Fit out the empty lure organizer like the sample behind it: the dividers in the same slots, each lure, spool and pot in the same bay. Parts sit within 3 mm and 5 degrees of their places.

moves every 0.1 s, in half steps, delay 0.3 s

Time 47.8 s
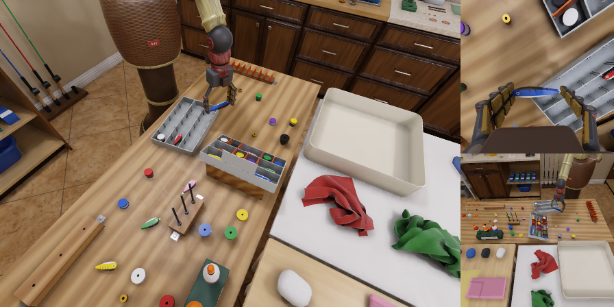C554 R495660425500600500424500436103e451514483

R462516486500464500500
R477518493498482501500
R490512497
R496502501
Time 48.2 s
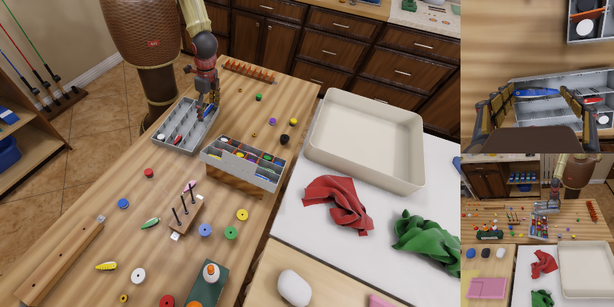C554 R484662421500600501458500409103e445514479

hold
hold
hold
R497496500502498499500
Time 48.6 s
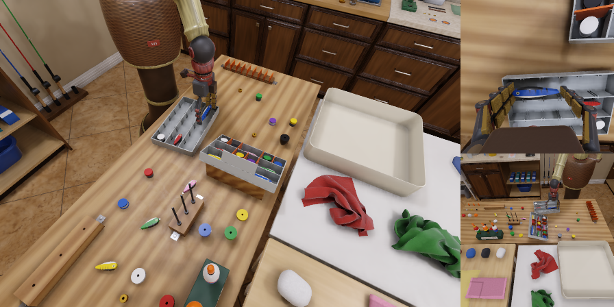C554 R482665419499600500466500406103e444516477

R497500500
R497512502
R498526504
R498534504499500498500
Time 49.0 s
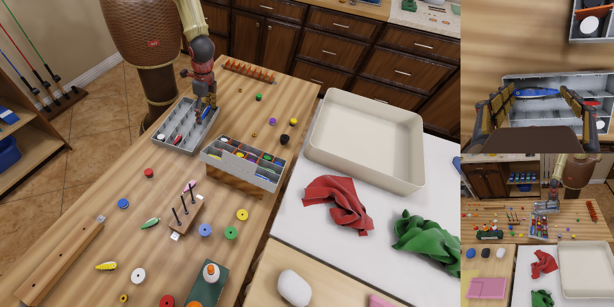C554 R482665419500600500466500406103e444516477

R500534503
R497528502
R498516501500500500510
R497506500500500500505
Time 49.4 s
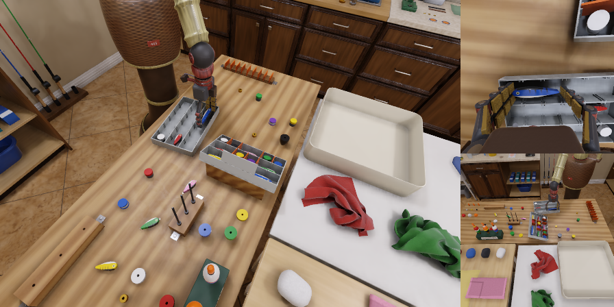C554 R482671419500600500466500406103e445520476

R497500502
hold
hold
hold
